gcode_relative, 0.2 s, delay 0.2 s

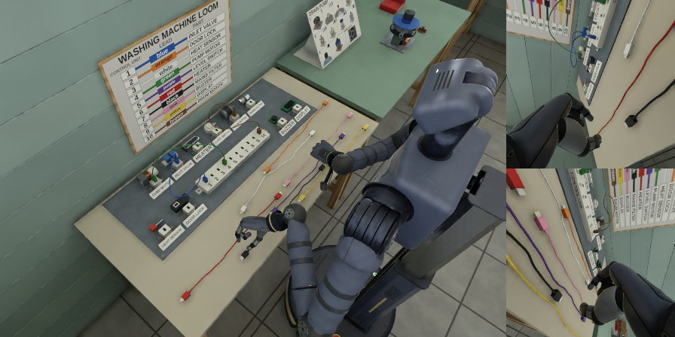R 362 -179 100, 3 -63 -77, 100 1 3, 16, tips 15 25 124, 15 68 126, 6 43 74, -10 40 66, -21 39 60. L 371 314 110, 0 63 -78, -100 -1 -1, 16, tips 15 -25 124, 15 -68 125, 6 -43 74, -10 -40 66, -22 -39 59. Base. Camera 77 681 1194, 35 -47 -81, -78 -62 3

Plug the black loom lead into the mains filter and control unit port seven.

T1 G91 G1 X-0.4 Y-3.6 Z-21.5 A-2.9 B0.2 C-0.4 S15.5
T2 G91 G1 X0.0 Y-2.3 Z-24.0 A3.3 B0.2 C-0.2 S15.8
